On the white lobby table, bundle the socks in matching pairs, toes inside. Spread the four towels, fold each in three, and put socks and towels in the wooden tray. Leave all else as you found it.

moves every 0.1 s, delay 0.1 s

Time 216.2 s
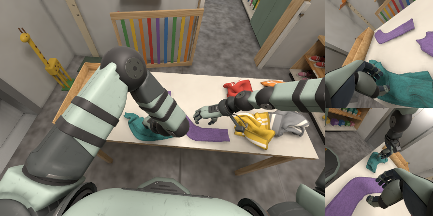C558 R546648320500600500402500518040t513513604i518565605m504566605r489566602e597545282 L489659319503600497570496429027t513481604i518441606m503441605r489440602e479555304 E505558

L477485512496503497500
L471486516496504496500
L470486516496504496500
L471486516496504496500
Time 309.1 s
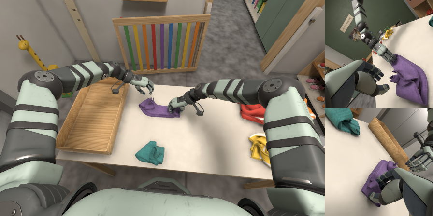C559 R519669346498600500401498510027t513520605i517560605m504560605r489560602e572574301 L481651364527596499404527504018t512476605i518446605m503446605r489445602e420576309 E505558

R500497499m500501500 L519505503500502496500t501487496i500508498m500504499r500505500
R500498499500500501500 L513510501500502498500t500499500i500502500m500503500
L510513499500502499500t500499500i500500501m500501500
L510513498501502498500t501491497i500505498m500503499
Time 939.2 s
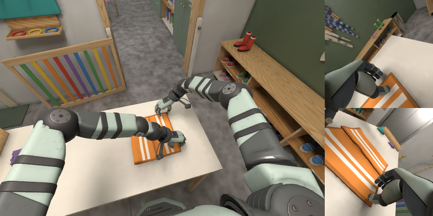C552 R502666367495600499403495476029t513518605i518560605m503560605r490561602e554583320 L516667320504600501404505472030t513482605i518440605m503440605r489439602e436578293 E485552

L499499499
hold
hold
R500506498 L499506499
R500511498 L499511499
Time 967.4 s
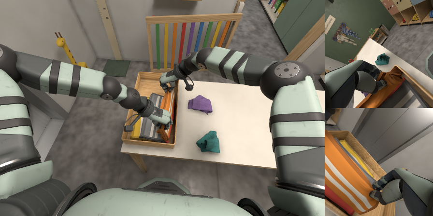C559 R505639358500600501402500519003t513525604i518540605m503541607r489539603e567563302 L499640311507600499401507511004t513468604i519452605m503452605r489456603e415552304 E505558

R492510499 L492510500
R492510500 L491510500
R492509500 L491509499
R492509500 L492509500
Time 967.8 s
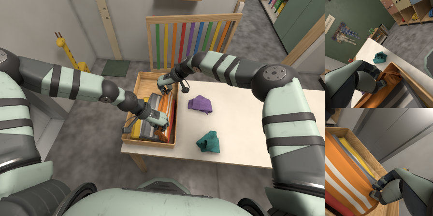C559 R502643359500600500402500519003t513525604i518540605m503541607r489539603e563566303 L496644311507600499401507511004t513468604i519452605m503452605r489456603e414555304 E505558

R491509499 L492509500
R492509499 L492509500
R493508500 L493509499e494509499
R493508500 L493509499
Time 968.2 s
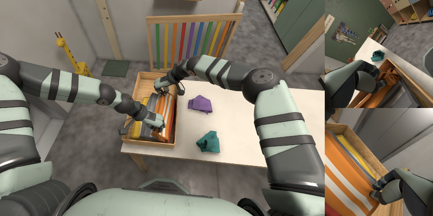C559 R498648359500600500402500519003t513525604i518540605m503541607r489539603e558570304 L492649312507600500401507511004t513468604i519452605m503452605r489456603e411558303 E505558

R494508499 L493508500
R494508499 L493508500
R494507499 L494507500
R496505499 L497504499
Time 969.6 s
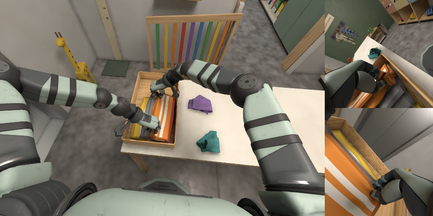C559 R494652360500600500402500519009t513526603i518548606m503549606r489548604e554573304 L488653312507600500401507511011t513470604i518447605m503447605r489447604e409561302 E505558

R499498499t499480501i499520499m501521498r500520499 L499498499t500523501i499481500m500484500r501486499
R498497499t500488500i499513499m500511499r501509498 L499497499t500513500i499490500r501492498
Rt500496500i500505499m500503500r501504498 L499497499t500504500i500497500
R499497498 L498497499i500501500
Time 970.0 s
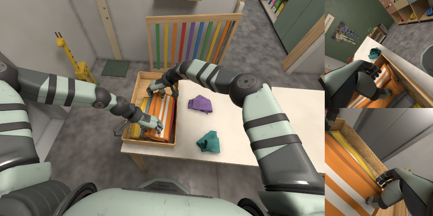C559 R493652360500600500402500519047t513509604i517568605m503569605r489567603e554573304 L487653312507600500401507511047t513491605i517430606m503432605r490432602e408560302 E505558

R498497498 L498497499t500499500r500499500
R498495499i500499500 L498496499
R498492499 L498493499
R499488499 L498489499
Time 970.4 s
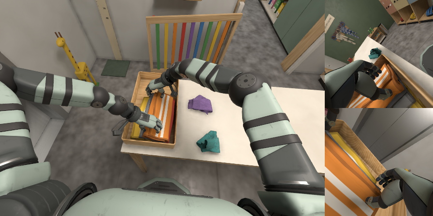C559 R492650360500600500402500519046t513510605i518569605m503569606r489569602e553573304 L486651312507600500401507511046t513490605i517431605m503431605r490431602e407559301 E505558

R499486498 L499486499
R500485498 L499485499
R506483496 L497483500
R514481495 L495482501
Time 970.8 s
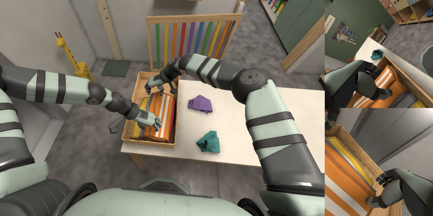C559 R492645360500600500402500518046t513510605i518568605m503569606r489569602e554569304 L485646312507600500401507511046t513490605i517431605m503431605r490431602e406556299 E505558

R519480494e521489498 L494481501
R520480494 L494480500
R520480494 L494480501
R519480494 L494481501
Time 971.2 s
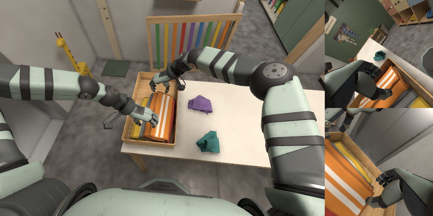C559 R500636358500600500402500519046t513510605i518568605m503569606r489569602e564562303 L482637313507600500401507511046t513490605i517431605m503431605r490431602e401550294 E505558

R518481493 L494481501e493494491
R517482494 L494482500e493495491
R511488496 L497488499e497497495
Le501499500
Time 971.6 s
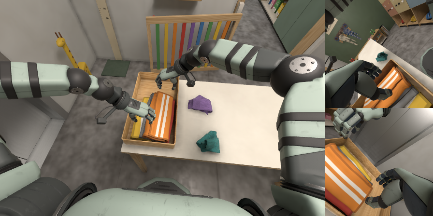C559 R506629356500600500402500519046t513510605i518568605m503569606r489569602e570558301 L480630314507600500401507511046t513490605i517431605m503431605r490431602e399548291 E505558

R501499499
hold
hold
hold
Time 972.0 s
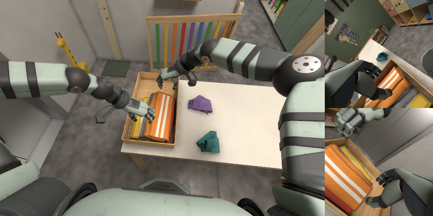C559 R506629356500600500402500519046t513510605i518568605m503569606r489569602e571557300 L480630314507600499401507511046t513490605i517431605m503431605r490431602e399548290 E505558

B502504500
B506515498
B511530496
B515540495
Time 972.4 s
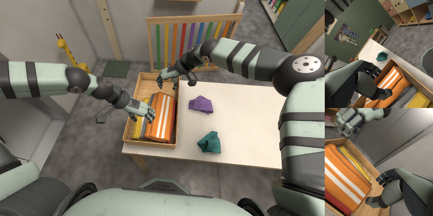C558 R505629357499600500402499519046t513510605i518568605m503569606r489569602e568557302 L479630315506600500401506511046t513490605i517431605m503431605r490431602e396548292 E505558

B515541496
B512534497
B507519498
hold
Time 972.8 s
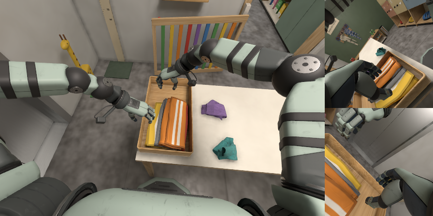C559 R507630355501600500402501519046t513510605i518568605m503569606r489569602e574557298 L481631313508600499401508511046t513490605i517431605m503431605r490431602e403548288 E505558

hold
hold
hold
hold
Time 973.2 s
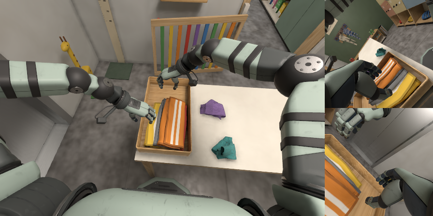C558 R506629356500600500402500519046t513510605i518568605m503569606r489569602e569557301 L479630314507600500401507511046t513490605i517431605m503431605r490431602e397548291 E505558

hold
hold
hold
hold
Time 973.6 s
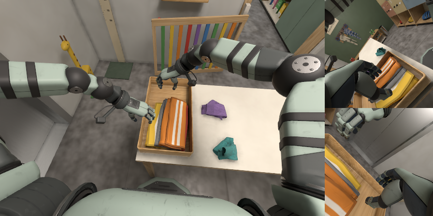C559 R506629356500600500402500519046t513510605i518568605m503569606r489569602e571557300 L480630314507600499401507511046t513490605i517431605m503431605r490431602e399548290 E505558

L501499499
R502500499500502500500t500498500i500502500m500502500r500502500
R512501497500508500500t500495500i500506500m500505500r500505500
R524502495500513500500t500491500i500509500m500509500r500509500
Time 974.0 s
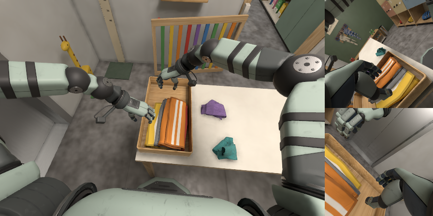C559 R507629356500600500402500521047t513509605i518569605m503570606r489570602e571557300 L480630314507600499401507511046t513490605i517431605m503431605r490431602e399548290 E505558

R529501494500516500500t500489500i500511500m500511500r500510500
R529502493500517500500t500488500i500511500m500511500r500510500
R528502494500517500500t500489499i500508500m500511500r500510500
R528503495500516500500t500492499i500505500m500509500r500510500
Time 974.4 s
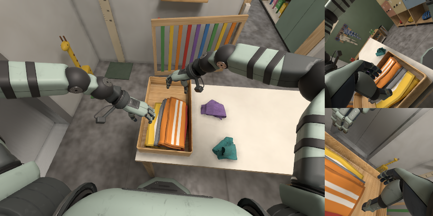C559 R518631354500600500410500543074t513496605i518583605m503582606r489582602e582556296 L480630314507600499401507511046t513490605i517431605m503431605r490431602e398548290 E505558

R528503495500516500500t500495499i500505499
R528503494500517500500e523505487
R528502494500517500500
R528502494500516500500
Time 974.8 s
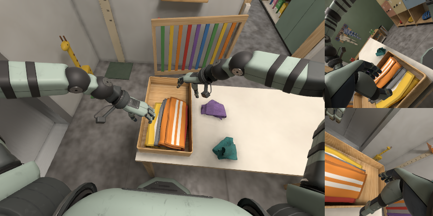C559 R532632351500600500425500567080t513489603i518589604m503589606r489590602e595557289 L480630314507600499401507511046t513490605i517431605m503431605r490431602e398548290 E505558

R528502495500516500500
R528503495500517500500
R528503495500517500500
R528504495500516500500
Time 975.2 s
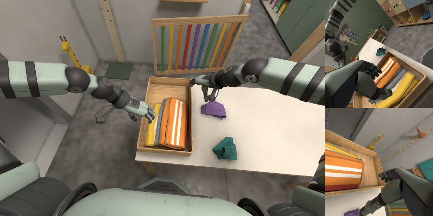C559 R542633350500600500441500581080t513489603i518589604m503589606r489590602e601557284 L480630314507600499401507511046t513490605i517431605m503431605r490431602e398548290 E505558

R528510496500517500500
R528516496500517500500
R527519497500516500500
R528519498501516500500e510516493
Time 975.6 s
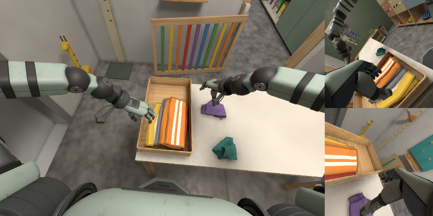C558 R554638348500600500463500593080t513489603i518589604m503589606r489590602e606559279 L480630314507600499401507511046t513490605i517431605m503431605r490431602e398548291 E505558

R528520497501516500500e509515493
R528520496501517500500e507512494
R528519497501517500500
R528519497500516500500
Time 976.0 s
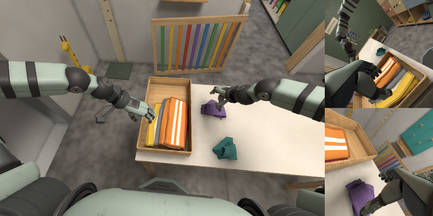C558 R568648347500600501489499599080t513489603i518589604m503589606r489590602e611566275 L480630314507600499401507511046t513490605i517431605m503431605r490431602e398548291 E505558

R528519498500516500500
R525518498501515500500
R515510498501509500500
R505502498500503500500
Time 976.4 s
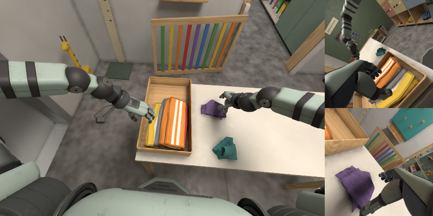C559 R578655346500600502509498600080t513489603i518589604m503589606r489590602e612569274 L480630314507600499401507511046t513490605i517431605m503431605r490431602e398548290 E505558

hold
hold
hold
hold
R498500500
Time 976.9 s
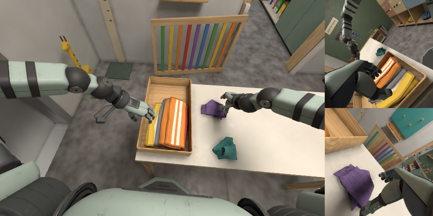C558 R578655346500600501509499600080t513489603i518589604m503589606r489590602e612569274 L480630314507600499401507511046t513490605i517431605m503431605r490431602e398548291 E505558

hold
hold
hold
Ri500501500
Rt500497499i500505498m500502499
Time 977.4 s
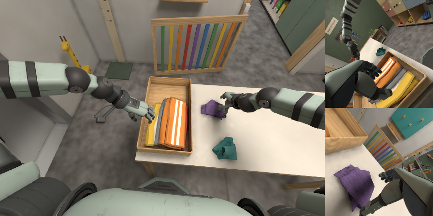C558 R577655347500600501509499600080t513489603i518589604m503589606r489590602e612569274 L480630314507600499401507511046t513490605i517431605m503431605r490431602e398548291 E505558

Rt500490495i500512494m500508495r500504498
Rt500484490i500515490m500514491r500510494
Rt500483487i500515489m500514490r500517488
Rt499488490i500511490m500514490
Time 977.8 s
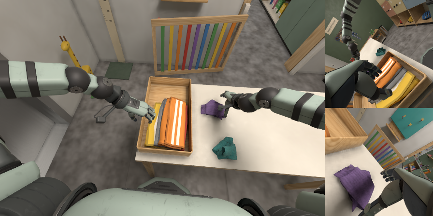C558 R577655347500600501509499600080t513478597i518600599m503599600r489597599e612569274 L480630314507600499401507511046t513490605i517431605m503431605r490431602e398548291 E505558

Rt500494494i500508493m500509493r501508494
Rr500506495
Rr500504497
R500500499t500501502i500497502m500497502r500498502
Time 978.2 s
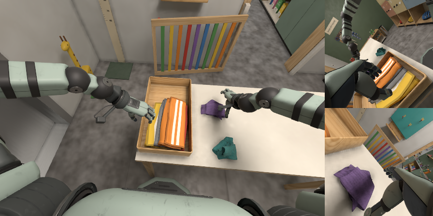C558 R577655347500600501509499600080t513469589i518610590m503610591r489610588e612569274 L480630314507600499401507511046t513490605i517431605m503431605r490431602e398548291 E505558

R500505500t500504504i500495504m500495504r500495504
R500510500t500504504i500495504
R500513501t500504504i500496504m500495504r500496503
R500514501i500496503
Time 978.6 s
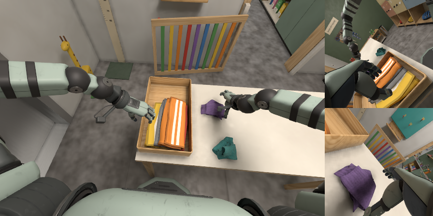C558 R577658347500600501509499600080t513473593i518605594m503606595r489606592e611570275 L480630314507600499401507511046t513490605i517431605m503431605r490431602e398548291 E505558

R500513501
R500512500t500502501
R500506500t500500499i500498501m500499500
Rt500504502i500496502m500497501
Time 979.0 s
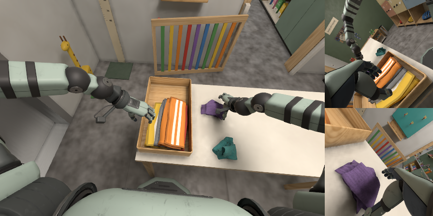C559 R578664348500600501509499600080t513475595i518602596m503603597r490604594e610573277 L480630314507600499401507511046t513490605i517431605m503431605r490431602e398548290 E505558

Rt500501500i500501500m501500500
Rt500503501i500499500m500500501
R500500499t500505503i500498501m500499501
R500505499t500507504i500496502
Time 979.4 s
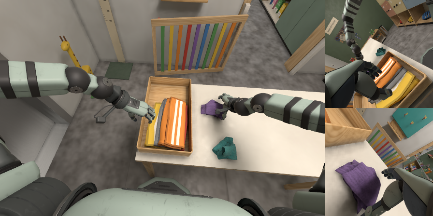C558 R578664348500600502509498600080t513478596i518600597m503602598r490604594e610573277 L480630314507600499401507511046t513490605i517431605m503431605r490431602e398548291 E505558

R500509499t500507504i500496502m500497501
R500511499t500505502
R501510499t500493497i500505498m500503499e498508502
Ri500506497e500507500
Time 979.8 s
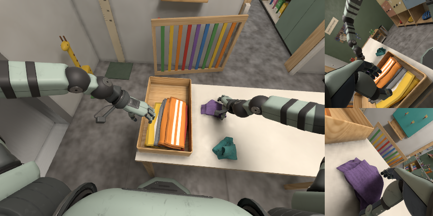C558 R578668348500600501509499600080t513485600i518596599m503599599r490604594e609575278 L480630314507600499401507511046t513490605i517431605m503431605r490431602e398548290 E505558

R500501499t500492496
Rm500501499
hold
hold
R500501499
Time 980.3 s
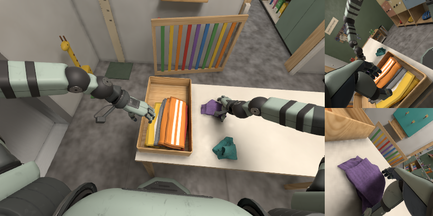C558 R578669348500600501509499600080t513476596i518602596m503603597r490604594e609576278 L480630314507600499401507511046t513490605i517431605m503431605r490431602e398548290 E505558

R500502499
R500503499
R500503500
R500504499
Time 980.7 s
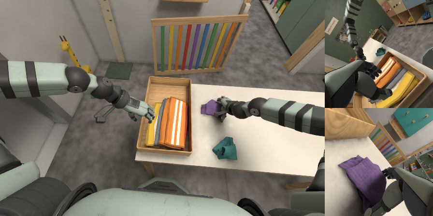C558 R578670348500600502509498600080t513476596i518602596m503603597r490604594e609577278 L480630314507600499401507511046t513490605i517431605m503431605r490431602e398548290 E505558

R500503499
hold
R499500499
hold
hold
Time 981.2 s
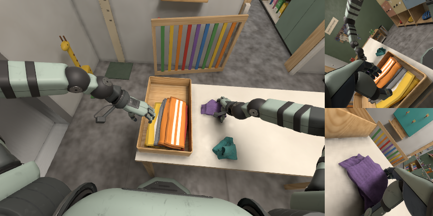C558 R578671348500600501509499600080t513476596i518602596m503603597r490604594e609578278 L480630314507600499401507511046t513490605i517431605m503431605r490431602e398548290 E505558

R500498499t500502501i500498501m500498501r500498502
Rt500505503i500495503m500495503r500495504
R500497499r500495504
R500497499i500496503m500496503r500494504
Ri500497502m500496503r500493504
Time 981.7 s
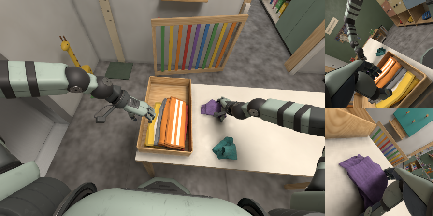C558 R578671348500600501509499600080t513480598i518599598m503599599r490600597e609577278 L480630314507600499401507511046t513490605i517431605m503431605r490431602e398548290 E505558

R500498499t500501501i500497503m500496503r500493503
R500498499t500502501i500496503m500495503r500493503
R499497499t500503501i500494503m500495503r500494502
Rt500503502i500492504m500495503
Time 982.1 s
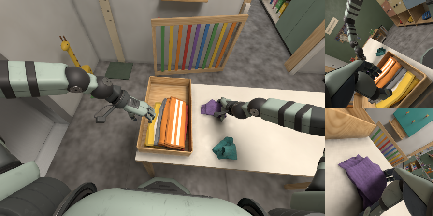C558 R578670348500600502509498600080t513482599i518596601m503595603r490592601e609577278 L480630314507600499401507511046t513490605i517431605m503431605r490431602e398548290 E505558

R500498499t500504502i500493503m500495502r500495500
Ri500496502m500494501r500495500
Rt500506503i500497501m500495500r500496500
R500498499i500495501m500496500r500495500
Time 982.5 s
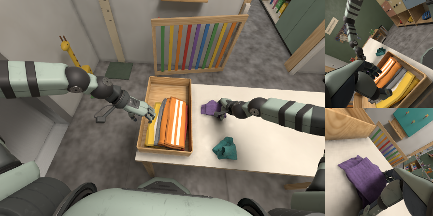C558 R578670348500600502509498600080t513486602i518588605m503588605r490585602e609577278 L480630314507600499401507511046t513490605i517431605m503431605r490431602e398548290 E505558

Rt500504502m500496500r500495500
Rt500504501i500495500m500495500r500495500
Rt500504501i500496500m500495500r500495500
Rm500495500r500495500
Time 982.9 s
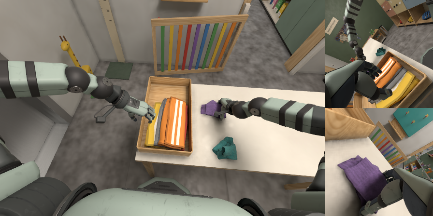C558 R578669348500600501509499600077t513492604i517581606m503582605r490579602e609576278 L480630314507600499401507511046t513490605i517431605m503431605r490431602e398548290 E505558

Rt500505501i500496500m500495500r500495500
Rt500506500m500495500r500495500
Ri500497500m500495500r500495500
Rt500504500i500496500m500495500r500495500
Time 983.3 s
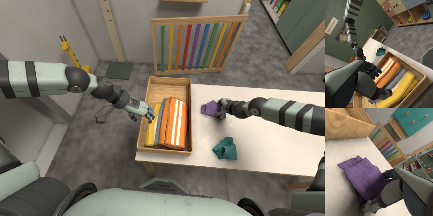C558 R578669348500600501509498600066t513498605i517577606m504576605r490573602e609576278 L480630314507600499401507511046t513490605i517431605m503431605r490431602e398548290 E505558

Rt500505500m500495500r500495500
Rt500505500i500496500m500495500r500495500
Rt500505500i500497500m500495500r500495500
Rt500505500i500496500m500495500r500495500
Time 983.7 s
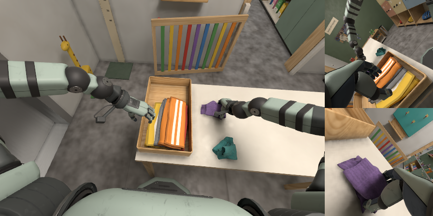C558 R578669348500600501509499600056t513503605i517573606m504570605r490567602e609576278 L480630314507600499401507511046t513490605i517431605m503431605r490431602e398548290 E505558

Rt500505500i500496500m500495500r500495500
Rt500505500i500496500m500495500r500495500
Rt500505500i500496500m500495500r500495500
Rt500505500i500495500m500495500r500495500
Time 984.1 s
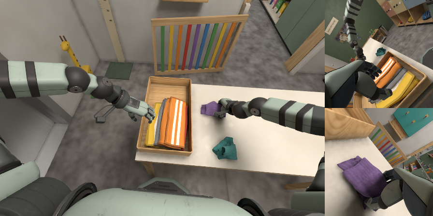C558 R578669348500600501509499600047t513507605i517569606m504565605r490562602e609576278 L480630314507600499401507511046t513490605i517431605m503431605r490431602e398548290 E505558

Rt500505500i500495500m500495500r500495500
Rt500505500i500495500m500494500r500495500
Rt500505500i500494500m500494500r500495500
Rt500505500i500494500m500494500r500495500
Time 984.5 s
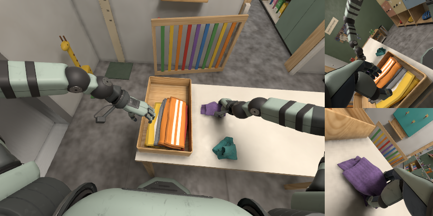C558 R578669348500600501509499600036t513512605i517564606m504559606r490556602e609576278 L480630314507600499401507511046t513490605i517431605m503431605r490431602e398548290 E505558

Rt500505500i500494500m500494500r500495500
Rt500505500i500493500m500494500r500495500
Rt500506500i500493500m500494500r500495500
Rt500506500i500493500m500494500r500495500
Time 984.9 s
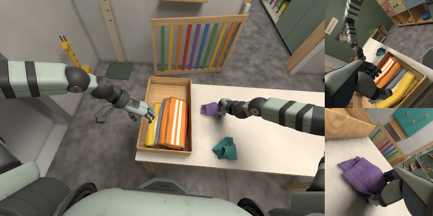C558 R578669348500600501509498600024t513517605i517557606m504552606r490550602e609576278 L480630314507600499401507511046t513490605i517431605m503431605r490431602e398548290 E505558

Rt500506500i500493500m500494500r500495500
Rt500507499i500492499m500494499r500495500
Rt500507499i500492499m500494499r500495500
Rt500507499i500492499m500494499r500495500
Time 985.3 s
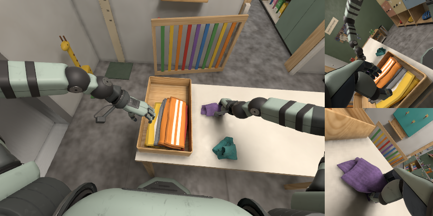C558 R578669348500600502509498600012t513522605i517549606m504545606r490544603e609576278 L480630314507600499401507511046t513490605i517431605m503431605r490431602e398548290 E505558

Rt500506500i500493499m500494500r500496500
Rt500501499i500493498
Rt500505499i500495498m500498498
Rt501513497i500492497m500496497
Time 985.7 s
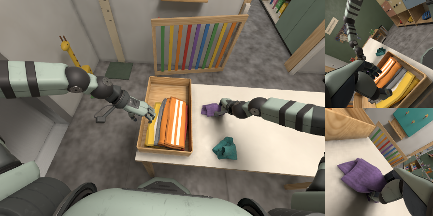C558 R578669348500600502509498600008t513522605i518545606m503541607r490539603e609576278 L480630314507600499401507511046t513490605i517431605m503431605r490431602e398548290 E505558

Rt502520495i499490497m500495497
Rt502523493i499488496m501493497
hold
hold
